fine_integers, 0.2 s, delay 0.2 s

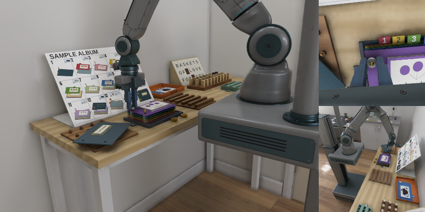R 504 132 60, 0 0 -100, -9 -100 0, 16. Base. Camera -169 797 338, 60 -74 -29, -78 -62 -4
50447,13234,5965,-31358,1409,34,1645,0,0,0

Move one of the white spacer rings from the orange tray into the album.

50448,13238,5525,-31364,1411,20,0,1,0,-3
